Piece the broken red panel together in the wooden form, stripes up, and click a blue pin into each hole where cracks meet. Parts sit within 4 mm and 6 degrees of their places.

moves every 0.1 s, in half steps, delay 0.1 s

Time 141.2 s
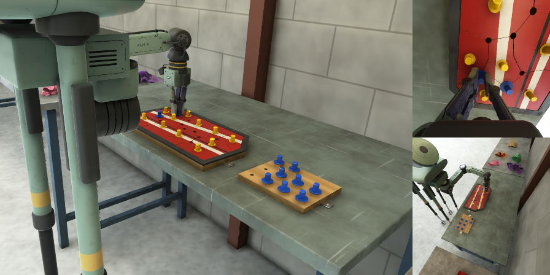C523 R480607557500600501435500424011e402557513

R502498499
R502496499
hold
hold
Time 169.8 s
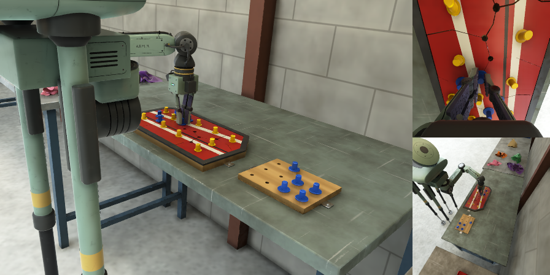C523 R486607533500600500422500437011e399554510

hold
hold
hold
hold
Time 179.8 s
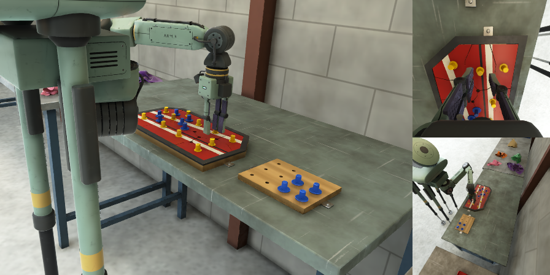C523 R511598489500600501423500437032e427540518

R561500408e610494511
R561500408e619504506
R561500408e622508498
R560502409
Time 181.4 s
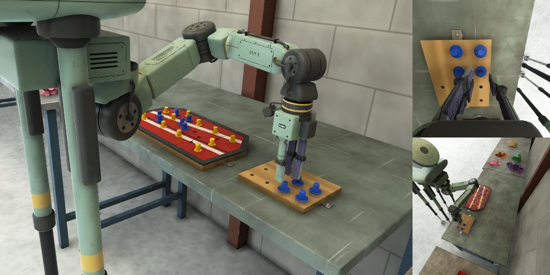C523 R550601431500600500423500437032e499541505

R500524500
R502534499500500500492
R502530499
R500518500500500500476
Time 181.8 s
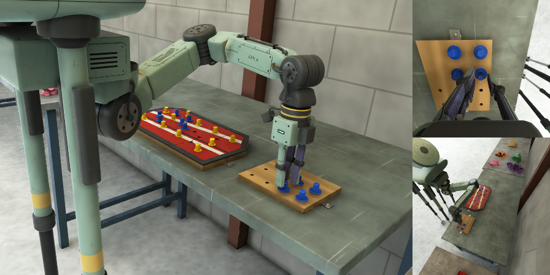C523 R550605430500600500423500437024e499543505

hold
R501500502
R501498502
hold
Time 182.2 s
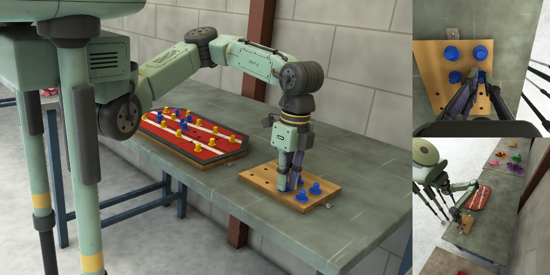C523 R550607430500600500423500437012e500544505

hold
R500472500e495482496
R497446504e489472497
R484438525e468476513
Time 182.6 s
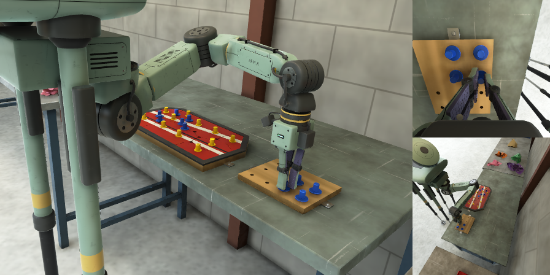C523 R550605431500600500423500437011e499543505

R469446551e445486530
R456468574e425498543
R449488587e411510550
R445498591e404520550
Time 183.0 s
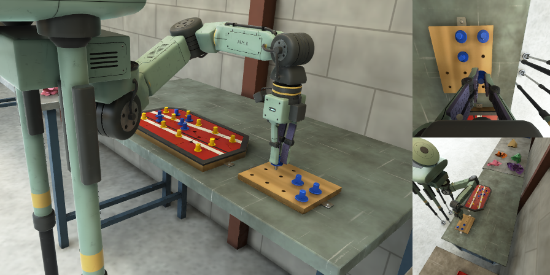C523 R544594440501600500423501437011e488539511

R445500591e401524544
R443502592e397524537
R445500591e400526529
R446500593e399530523
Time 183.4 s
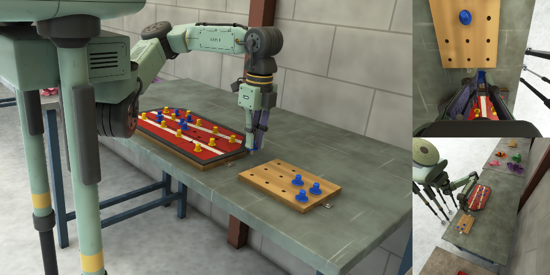C523 R532594460501600500423500437011e466544521

R446500593e399532516
R445502591e394510503
R444500594e389496492
R445500591e400504488
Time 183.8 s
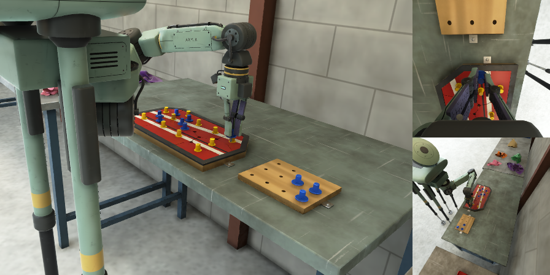C523 R520594480501600499423500437011e443550524

R445500591e405500481
R444500594501500502500e406490474
R445500591e420500475
R447508588e428498473
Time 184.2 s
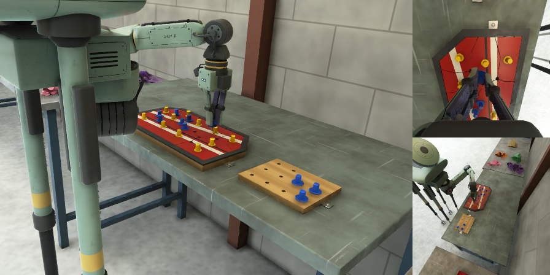C523 R508594500500600499423500437011e421550520

R453518580e439490472
R468532554e461500482
R484540529e479518495
R495528512e491516500
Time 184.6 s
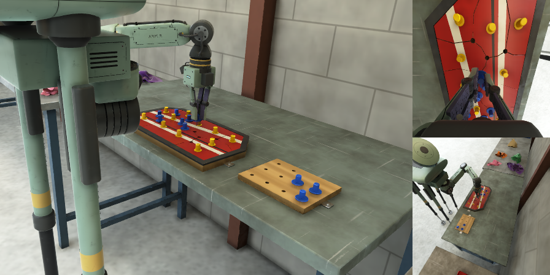C523 R498598516500600500423500437011e409550515

R499510503e497502499
Re500498500
hold
hold
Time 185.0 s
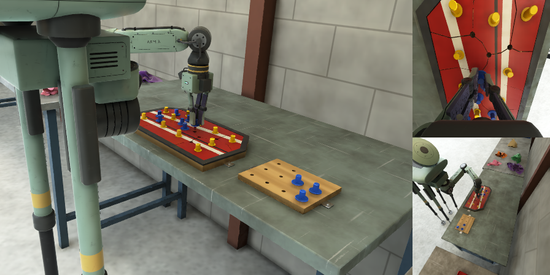C523 R497601517500600500423500437011e408551515

R500508500
R500516500
R500520500
R500520500
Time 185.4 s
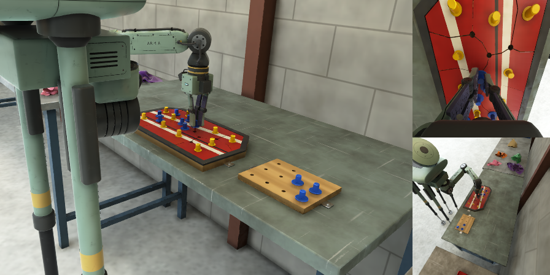C523 R497603517500600500423500437011e408552515

R500522500
R500528500
R500528500
R500532500
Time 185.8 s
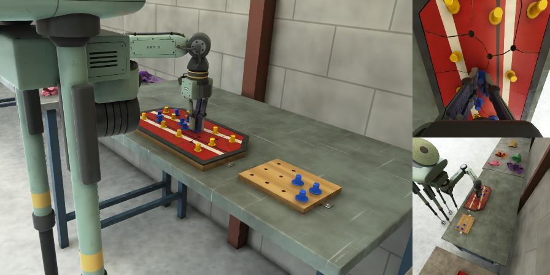C523 R497606517500600500423500437011e408554515

hold
R500520500
R500508500
R500498500e499494498
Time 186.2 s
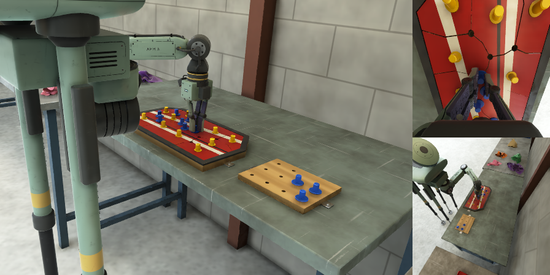C523 R497607517500600501423501437011e407555515

R500494500e501488497
Re502494499
hold
hold
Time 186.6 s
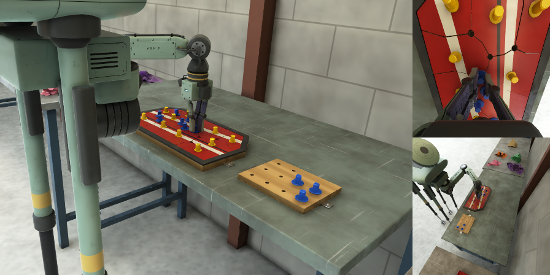C523 R497607517500600500423500437011e407554515

R500500500
hold
hold
hold
R500500500500500500512
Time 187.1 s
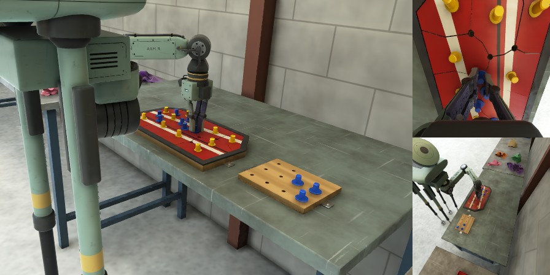C523 R497607517500600500423500437011e407555515

hold
hold
hold
R500498500
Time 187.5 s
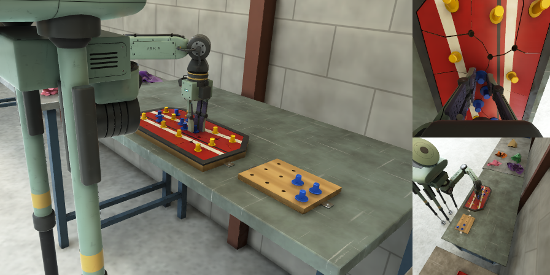C523 R497607517500600500423500437024e407555515

R503478496
R507452492500500500509
R525450471e528468505
R546468443e548466513
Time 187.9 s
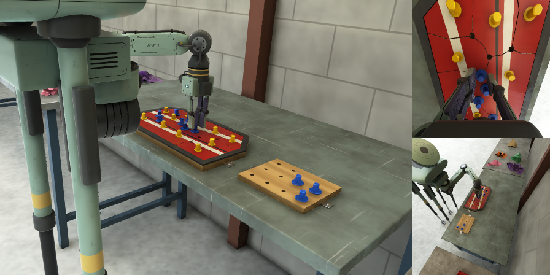C523 R498602516500600500423500437024e408552515

R563488423e570470519
R568496415e581472520
R569500413e585472518
R570502410e596474514
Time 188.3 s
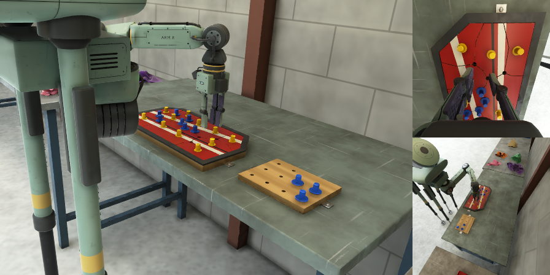C523 R510598502500600501423500437032e422545519

R569500413e598474508
R571500414e604488507
R571500414e616512508
R570502412e615510499
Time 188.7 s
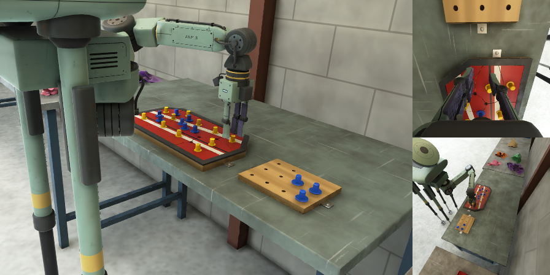C523 R525598483500600501423500437032e444540521

R568500415e610492484
R569498413e615510481
R570500412e616520476
R570502414e606506465
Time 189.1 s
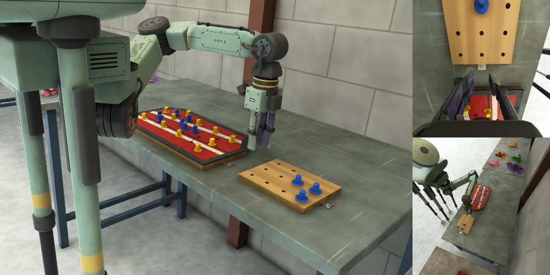C523 R541598464499600500423500437032e470542519

R566502416e599494456
R562502421e586494453
R553510435e570498457
R541518450e553504467
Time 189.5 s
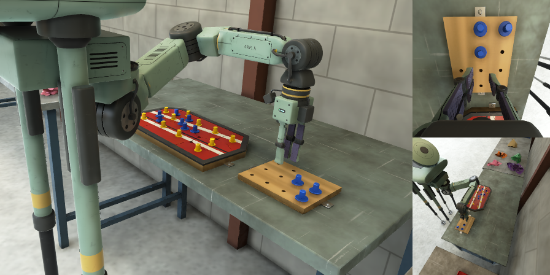C523 R555598446499600500423500437032e492542510

R524514473e527504483
hold
hold
R498500501
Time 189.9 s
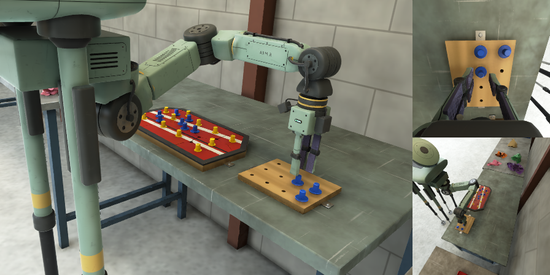C523 R561601439500600500423500437032e499542505

R500502500500500500495
R500516500
R501534502500500500492
R501536502
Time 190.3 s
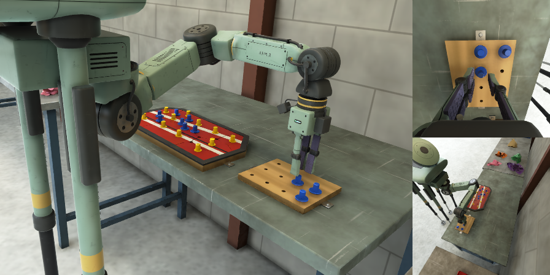C523 R561602439500600500423500437027e499543505

R500526500500502500476
hold
hold
hold
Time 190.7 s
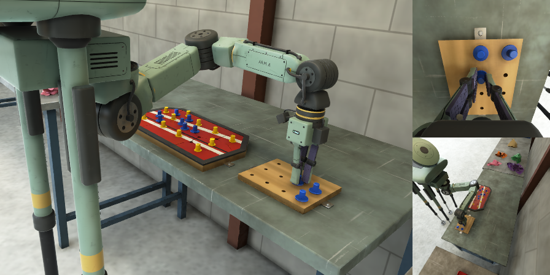C523 R561608439500600500422500437013e500546506

R500472500
R496446505e487472498
R480436522e467470511
R460444544e445476528
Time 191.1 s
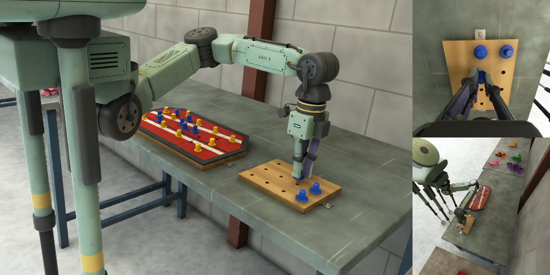C523 R561602440500600500422500437011e499543506

R444468564e424490541
R433488577e410502549
R427498580e401510549
R429498579
